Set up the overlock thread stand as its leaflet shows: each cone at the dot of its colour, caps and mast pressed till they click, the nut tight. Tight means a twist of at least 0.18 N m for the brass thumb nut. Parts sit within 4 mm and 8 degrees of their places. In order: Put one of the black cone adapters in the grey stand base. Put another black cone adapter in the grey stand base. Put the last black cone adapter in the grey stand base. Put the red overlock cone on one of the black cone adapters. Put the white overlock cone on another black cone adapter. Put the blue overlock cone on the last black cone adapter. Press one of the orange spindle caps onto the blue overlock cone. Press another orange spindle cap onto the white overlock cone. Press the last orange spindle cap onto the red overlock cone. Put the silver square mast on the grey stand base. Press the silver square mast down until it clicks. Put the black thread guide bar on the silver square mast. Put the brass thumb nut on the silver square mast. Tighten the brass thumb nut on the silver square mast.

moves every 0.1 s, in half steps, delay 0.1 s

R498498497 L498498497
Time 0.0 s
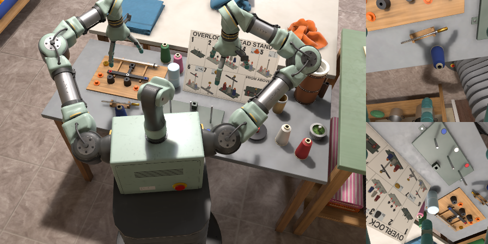C554 R537740491500600500400500492142t500418647i571541647m429541647e596706463 L431758532500600500600500509142t500582647i571459647m429459647e387706477

B500501496
B500505487
B500510474
R496496498 B500516460
B500521447
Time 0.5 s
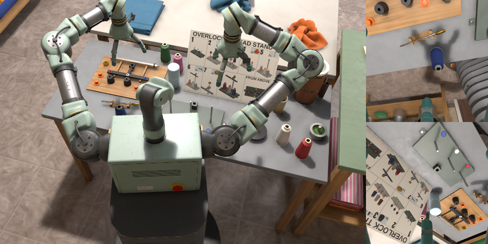C554 R539740487500600500400500496142t500418647i571541647m429541647e597706459 L435758534500600500600500504142t500582647i571459647m429459647e388706480

B500525436
B500528428
B500530422
B500531418
L499498498 B501531417
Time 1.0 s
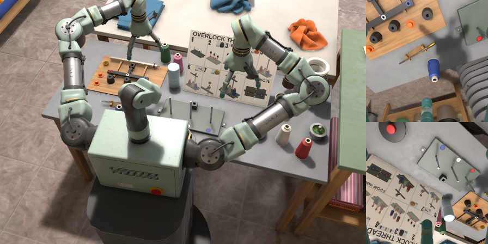C554 R546740470500600500402500520142t500418647i571541647m429541647e596706431 L456758539500600500598500480142t500582647i571459647m429459647e397706497

B501531419
B501530423
B500527430
B500524438
B500520449
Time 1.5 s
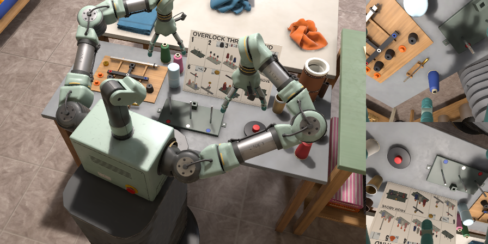C554 R549740450500600500411500545142t500418647i571541647m429541647e587706398 L480758540500600500589500455142t500582647i571459647m429459647e413706515

B500515461
B500509475
hold
hold
hold
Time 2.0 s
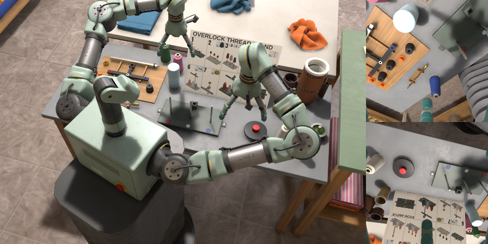C554 R549740442500600500416500554142t500418647i571541647m429541647e580706384 L489758539500600500584500446142t500582647i571459647m429459647e421706521

hold
hold
hold
R513508502500496500500t500508500i493496500m507496500 L487510498500494500500t500492500i493504500m507504500
R532520502500490500500t500512500i490494500m510494500 L477524500500486500500t500488500i489506500m511506500
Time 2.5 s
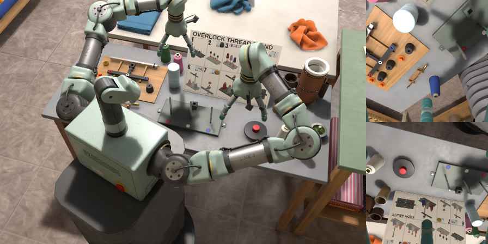C554 R549740442500600500416500554142t500418647i571541647m429541647e580706384 L489758539500600500585500447142t500582647i571459647m429459647e421706521

R560538506500482500500t500511500i490494500m510494500 L461546501500474500500t500489500i490506500m510506500
R580552508500476500500t500508499i491495499m509495499 L450560502500466500500t500491500i491505500m509505500
R595564510500472500500t500506500i491495500m509495500 L440572501500458500500t500494500i490506500m510506500
R602568510502470499500t500505500i491495500m509495500 L436578502500456500500t500495500i490506500m510506500
R605570511501468497500t500506500i490494500m510494500 L433580501500454500500t500495500i491505500m509505500
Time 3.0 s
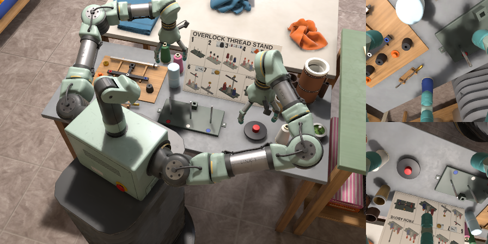C554 R564750444499600500408499540112t500434647i555532647m445532647e582711380 L481769539500600500594500466111t500566647i554469647m446469647e413712525

R607570510501468497500t500507500i490494500m510494500 L433582501500454500500t500493500i490506500m510506500
R607570510501468497500t500508500i490494500m510494500 L431582502500454500500t500492500i490506500m510506500
R608570512502468499500t500508500i490494500m510494500 L432582504500454500500t500492500i490506500m510506500
R608570512502468499500t500508500i491495500m509495500 L434582503500454500500t500492500i490506500m510506500
R608570512501468497500t500508500i496498500m504498500 L434582503500454500500t500491500i490506500m510506500
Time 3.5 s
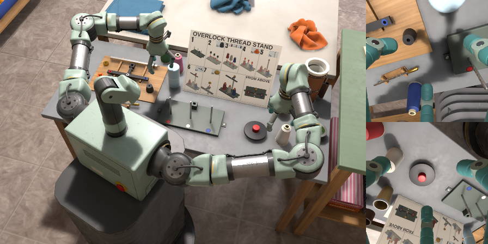C554 R587765446499600500402499518082t500445647i540523647m460523647e584719377 L467787540500600500600500499082t500555647i540477647m460477647e399724528

R607570510501468497500t500509500i497498500m503498500 L436582502500456500500t500491500i489506500m511506500
R607570510501468497500i499500500m501500500 L440580501500458500500t500489500i495503500m505503500
R608570512502468499500t500506499i489494498m511494498 L456572501502470499500t500488500i495503500m505503500
R606570513501468497500t500503500i499499500m501499500 L471558499500480500500t500488500
R601570511501468497500t500507499i493496498m507496498 L487534498t500497499i493504498m507504498
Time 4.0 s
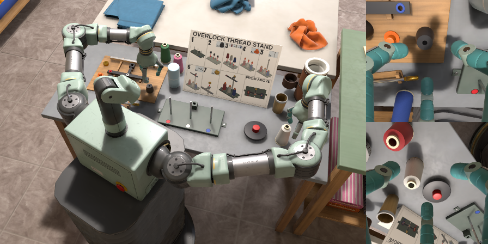C554 R610781448499600500400499494063t500456646i532519646m468519646e585725382 L455804541500600500596500528055t500539647i529483647m471483647e387736528

R591566510501472497500t500502501i504502501m496502501 L495514499t500489497i484509494m516509494
R567560506502480499500t500501500 L497502499t500497500i501500500m499500500
R539548507502488499500
R515528502m498501500
hold
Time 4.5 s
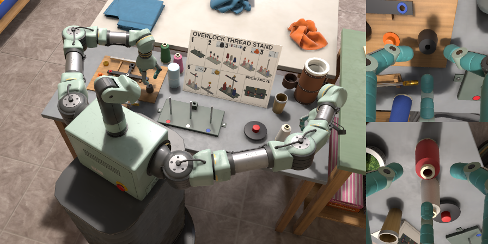C554 R626794450499600500402499478065t500459646i535520647m465520647e585731392 L454808541499600500595501531044t500532647i526486646m474486646e386739528

R497500499 Li501499500m499499500
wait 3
R497496499
hold
L497496499
hold
hold
L498514497t500497499i497502499m503501499
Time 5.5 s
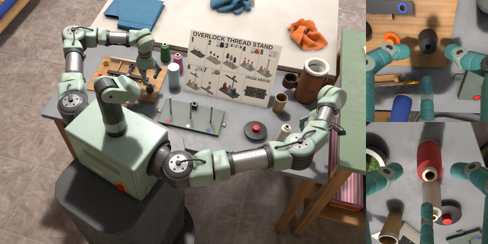C554 R627796450500600500403500478065t500459646i535520647m465520647e585733393 L454808541499600500595501531048t500532647i528484646m472484646e386739528

L498532497t500488496i486508495m514508495
L498548497t500497499i497502499m503502499
L499552498501500497500t500488496i486508494m514508494
L499550498t500504502i504498503m496498503
L499544498t500496499i494503499m506503499
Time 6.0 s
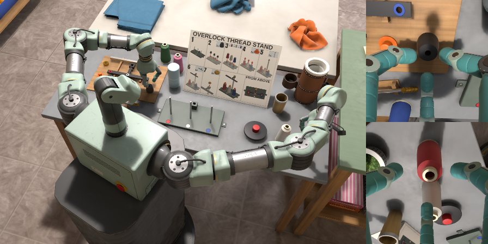C554 R627795450500600500403500478065t500459646i535520647m465520647e585732393 L454814540500600500595500531030t500525644i519489644m481489644e386742528

L497528499t500506503i508495504m492495504
hold
Li507496502m493496502
Li503498501
Lt500501500
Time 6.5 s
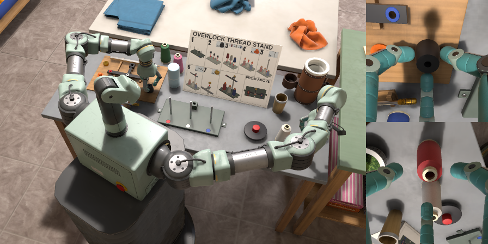C554 R627795450500600500403500478065t500459646i535520647m465520647e585732393 L454820540500600500595500531038t500527647i523487646m477486646e386746528

Lt500496500i497502500m503502500
Lt500495500i496503500m504502500
Lt500495500i495503500m504502500
Lt500495500i496502500m504502500
Lt500495500i495502500m504503500
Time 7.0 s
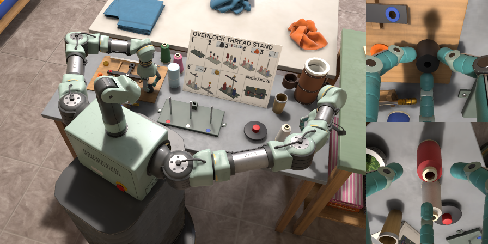C554 R627795450500600500403500478065t500459646i535520647m465520647e585732393 L454820540501600500595499531031t500523647i520489647m479488646e386746528

Lt500495500i495502500m504503500
Lt500499500i498501500m500501500
Lt500492496i490506495m510506495
Lt500484492i481512488m520511489
Lt500478488i474515482m527515482
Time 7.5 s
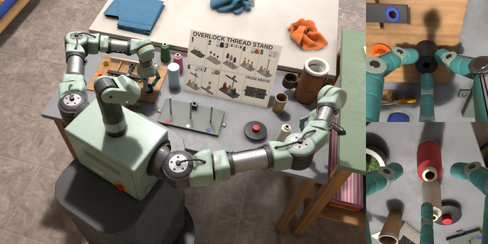C554 R627795450500600500403500478065t500459646i535520647m465520647e585732393 L454820540501600500595500531024t500519646i517490647m481489646e386746528

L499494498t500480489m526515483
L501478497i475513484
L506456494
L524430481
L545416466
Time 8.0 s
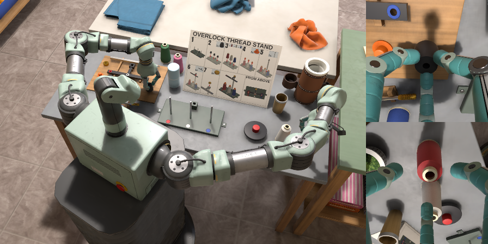C554 R627795450500600500403500478065t500459646i535520647m465520647e585733393 L455816540501600500595499531022t500517646i516491646m482489646e386745528

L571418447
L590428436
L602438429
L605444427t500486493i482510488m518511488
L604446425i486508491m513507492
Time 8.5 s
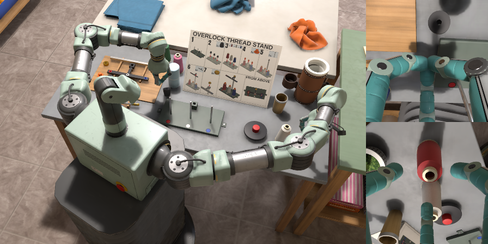C554 R627795450500600500403500478065t500459646i535520647m465520647e585732393 L472801529500600500595499531000t500507641i505497640m494497640e399737529

L601450427500500500500t500508506i507495507m492495507
L570464446t500505505i505497506m494496506
L536480471t500503504i504498505m496497505
Lt500498501i499501502m501500502
Lt500496501i497502501m503502501
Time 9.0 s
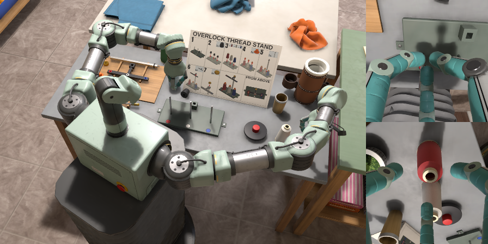C554 R627796450500600500403500478065t500459646i535520647m465520647e585732393 L488794517500600500595500531008t500512646i510494646m489493646e418732528

L496498500t500495500i496502500m504502500
Lt500499500i499500500m499500500
L504500507t500512500i510494500m491495500
L510502520t500517500i518490500m484491500
L517508536t500521500i522488500m480489500
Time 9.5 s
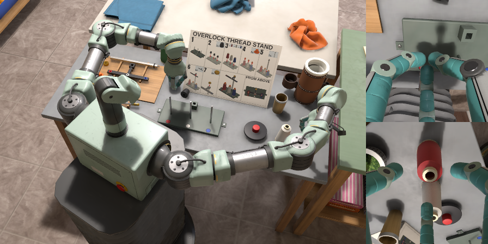C554 R627796450500600500403500478065t500459646i535520647m465520647e585732393 L488794518500600500595500531012t500514647i511493647m487493647e418732528

L522510548t500517500i516491500
L526512554m491495500
L528512558500500500500
L527510552
L522508543
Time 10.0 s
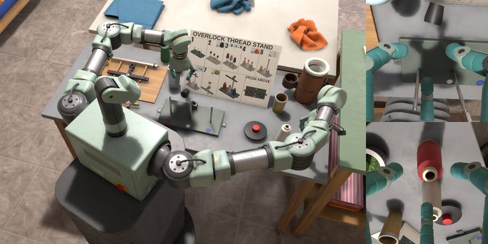C554 R627796450500600500403500478065t500459646i535520647m465520647e585732393 L494796528500600500595500531053t500535647i530483647m470483647e422733527

L512504528
L506502513
hold
hold
hold
hold
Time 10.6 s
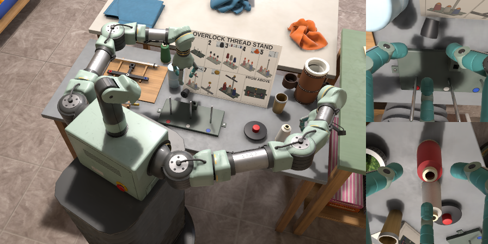C554 R627795450500600500403500478065t500459646i535520647m465520647e585732393 L497798533500600500595500531054t500535647i530483647m470483647e426733526

hold
L496496500
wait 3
L499504498504504502500t500498500i498501500m502501500
L500512500508508505500t500496499i496502499m504502499
L502520499512512509500t500491498i489506497m510506497
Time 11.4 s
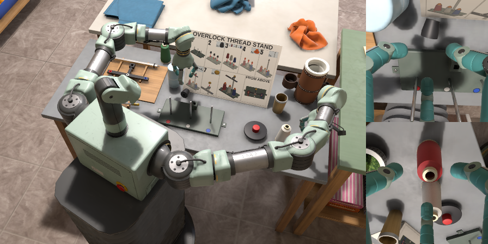C554 R627795450500600500403500478065t500459646i535520647m465520647e585732393 L496798533499600501595500530052t500534647i530483647m470483647e426733527

L504524500513514511500t500499500i499500500m501500500
L504528500514516512500
L504528500514518512500t500504501
L504528500516518514500
L503528501516518514500i501500500
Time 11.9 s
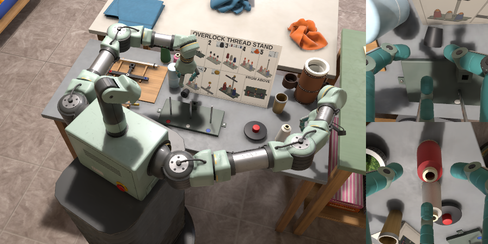C554 R627796450500600500403500478065t500459646i535520647m465520647e585732393 L498804534492599511598506519048t500532647i528484647m473484646e432734525

L504528500516516514500
L503528501514516512500
L504534500513514513500
L502540499512512512500
L500544500507508508500
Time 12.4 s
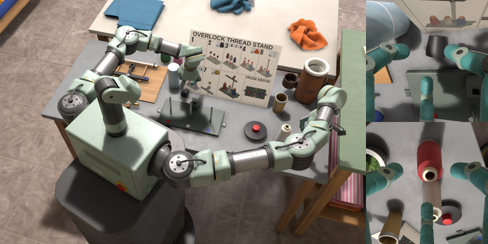C554 R627795450500600500403500478065t500459646i535520647m465520647e585732393 L499811534484596523599515509049t500532647i528484647m472484646e439735522

L497542499
L497528499
hold
L497502499
hold
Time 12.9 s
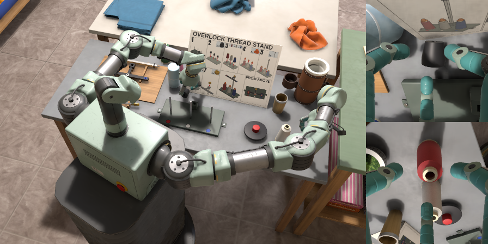C554 R627795450500600500403500478065t500459646i535520647m465520647e585732393 L499818534482595525598517506049t500532647i528484647m472484646e442739521

hold
L496512498
L496524498
L496536498500498500500
L497534499
L499532498
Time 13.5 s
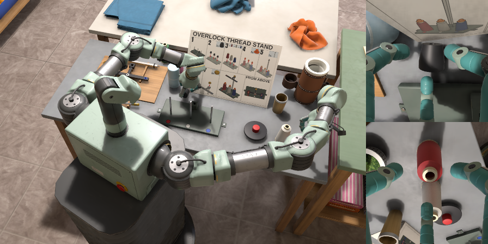C554 R627795450500600500403500478065t500459646i535520647m465520647e585732393 L499822534482595525598517507049t500532647i528484647m472484646e442741521

L499528498
hold
L496508498
hold
hold
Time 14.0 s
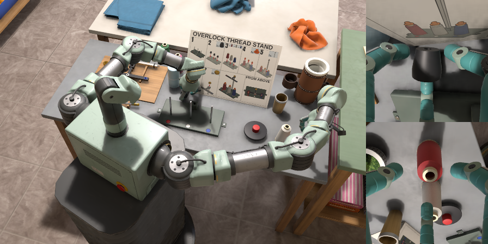C554 R627796450500600500403500478065t500459646i535520647m465520647e585732393 L499827534482595525598517507049t500532647i528484647m472484646e443745520

L497498499
Lt500495500i496502500m503502500
Lm504502500
Lt500495500i496503500m504502500
Lt500495500i496503500m504502500
Lt500495500i496503500m504503500
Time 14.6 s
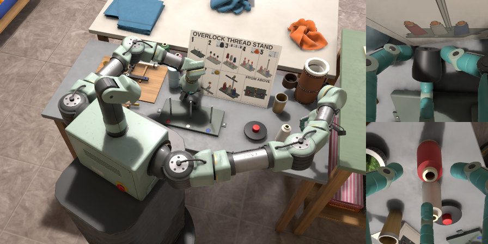C554 R627796450500600500403500478065t500459646i535520647m465520647e585732393 L499827534482595525598517507039t500527647i524486647m476486646e443745520

Lt500495500i495502500m504503500
Lt500499500i499500500m504503500
Lt500497499i497502499m502501499
Lt500494497i492505496m506504497
Lt500491496i489507495m509505496
L497494499t500492497i490506496
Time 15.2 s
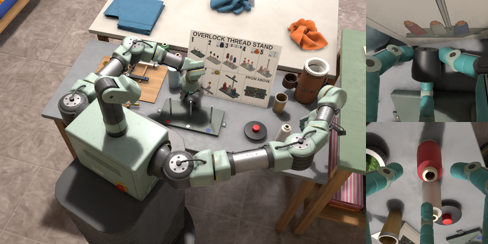C554 R627796450500600500403500478065t500459646i535520647m465520647e585732393 L499827534482595525598517507033t500524647i522487647m479488647e443745520

L499478494
L499460487
L496452479501490497500
L491456473501480495500
L486470473501470490500
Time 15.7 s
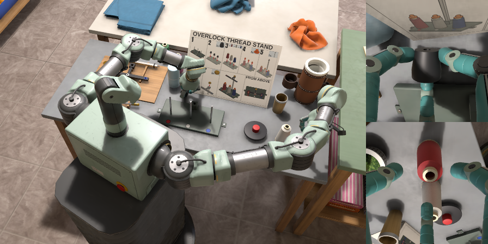C554 R627796450500600500403500478065t500459646i535520647m465520647e585732393 L499822533482595525598517508032t500523646i521487646m479488646e443742521

L482482474503466489500
L480490475503462489500i492507496
L480492475501462490500
L480492475501462490500e481518507
L481492476501464490500
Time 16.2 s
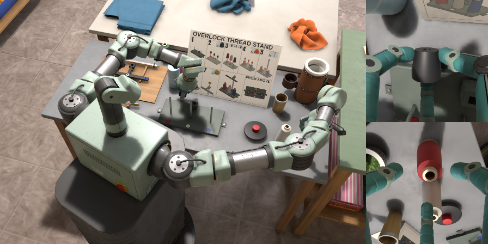C554 R627795450500600500403500478065t500459646i535520647m465520647e585732393 L496818527483596523594509532032t500523647i522488646m479488646e439741522

L482494478502464492500
L484496482502466492500
L486498485500468493500
L488498488500470493500
L489498490500472493500
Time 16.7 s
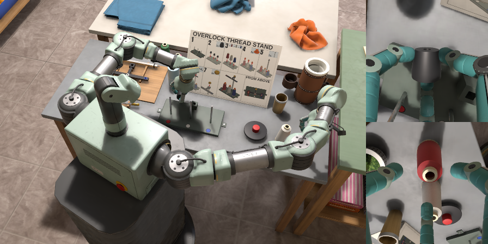C554 R627796450500600500403500478065t500459646i535520647m465520647e585732393 L493818523484597519583503555032t500523647i522488646m480488646e435744524

L490498492502472492500
L492498491500472493500
L490500492501472495500
L491500489501472495500
L489498490501472495500
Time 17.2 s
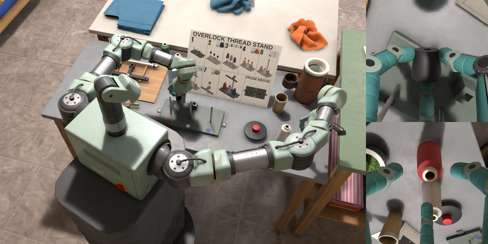C554 R627795450500600500403500478065t500459646i535520647m465520647e585732393 L492818521485598516570499571032t500523647i522488646m480488646e432746525

L492498491500472493500
L490498492500472493500
L490500492500470493500
L489500490501470495500
L489500490500472496500
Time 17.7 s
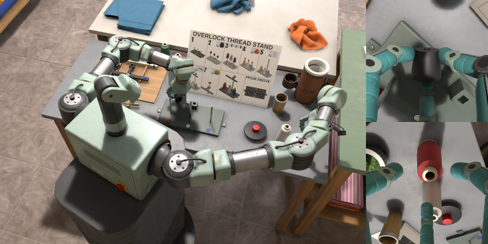C554 R627796450500600500403500478065t500459646i535520647m465520647e585732393 L490818519487598514553495584032t500523647i522488646m480488646e430748525

L492500491500472496500
L492500491500472496500
L490500492501472495500
L490498492501472495500
L490498492500472496500
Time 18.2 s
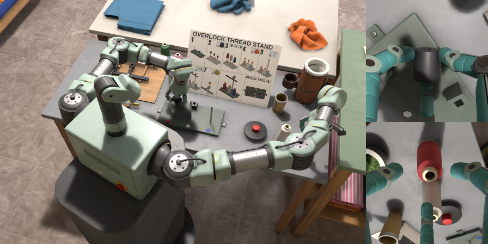C554 R627796450500600500403500478065t500459646i535520647m465520647e585732393 L489819517487598512534494594032t500523647i522488646m480488646e428751525

L492504491500472496500
L492510491500476496500
L494518494501484497500
L495522496
L496518498
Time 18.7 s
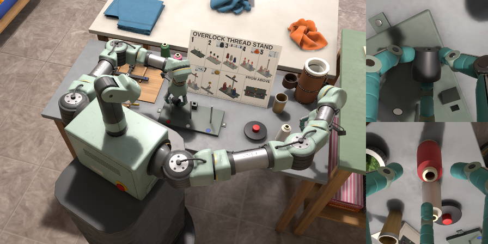C554 R627796450500600500403500478065t500459646i535520647m465520647e585732393 L487820516488599509516492598032t500523647i522488646m480488646e426754525

hold
hold
hold
Lt500496499i496504499m504502499
L498500501t500499500i499500500m500500501
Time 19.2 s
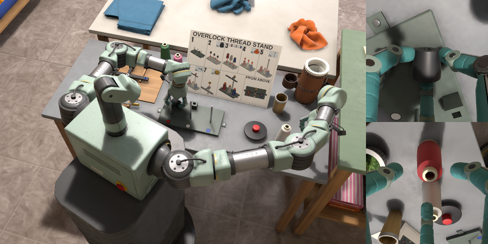C554 R627795450500600500403500478065t500459646i535520647m465520647e585732393 L487823515488599509515492599032t500523647i522488646m480488646e426756525

Lt500501500i501499500m499499500
Lt500503500i502498500m497499500
L497500499t500504499i503498499m496498499
Lt500508500i507496500m493496500
Lt500508500m493496500
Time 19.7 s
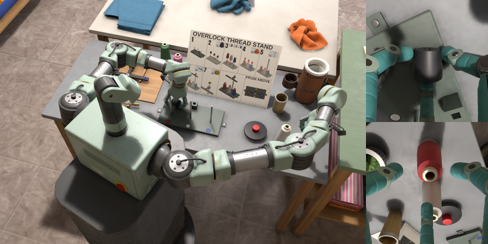C554 R627796450500600500403500478065t500459646i535520647m465520647e585732393 L487823516488599509515492599039t500528647i525486646m476486646e426756525

L497494499t500506500
L497476499
L497456499499498498500
L497436499497490495500
L496430500494480490500
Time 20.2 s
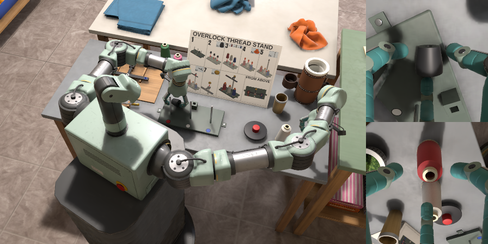C554 R627796450500600500403500478065t500459646i535520647m465520647e585732393 L487819516489599509515493599053t500535647i530483647m470483646e426754525

L494438501490470483500
L494454501488462479500
L492468502485460479500
L494474501483458480500
L495474503481458481500
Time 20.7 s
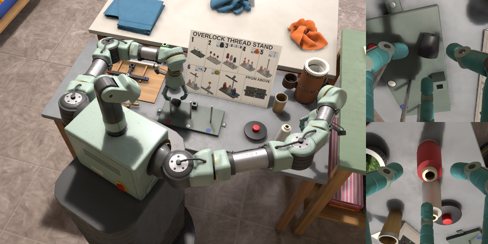C554 R627795450500600500403500478065t500459646i535520647m465520647e585732393 L487808516500600500491500600053t500535647i530483647m470483646e419753527

L494474501481458484500
L494472501479460485500
L492472502479460485500
L494474501476460484500e469538495
L494476501477460486500
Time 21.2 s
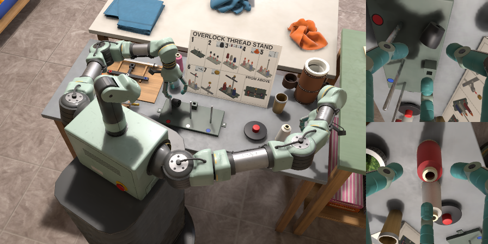C554 R627796450500600500403500478065t500459646i535520647m465520647e585732393 L487803516514598487462517591053t500535647i530483647m470483646e410758527

L494482501476460487500
L494486501474462488500
L495494503472462489500
L494500501470462490500
L495504503471462492500
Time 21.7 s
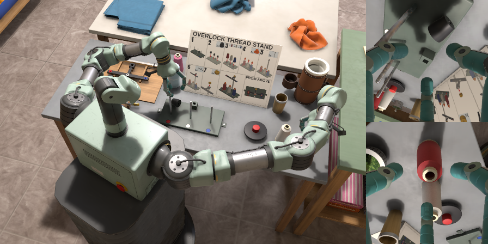C554 R627795450500600500403500478065t500459646i535520647m465520647e585732393 L486800516528593475441537572053t500535647i530483647m470483646e403766526

L494506501470462493500
L495508503470464493500
L494508501467464492500
L494508501466466495500
L494508501465466496500
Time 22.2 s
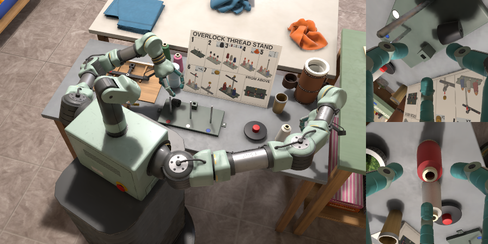C554 R627796450500600500403500478065t500459646i535520647m465520647e585733393 L486802516541584464427554543053t500535647i530483647m470483646e398776522

L494510501465468496500
L494510501465468496500
L494510501463470497500
L496510500461470498500
L496510500460472499500
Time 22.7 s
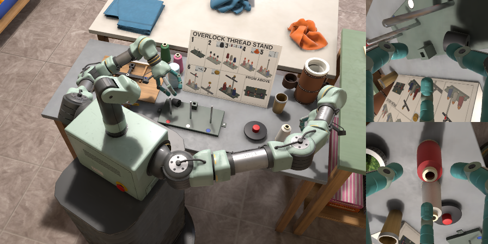C554 R627795450500600500403500478065t500459646i535520647m465520647e585733393 L486804517553572455423563509053t500535647i530483647m470483646e394785517

L496510500461474501500
L494510501461474501500
L494510501459474502500
L496510500459476502500
L496510500457478503500
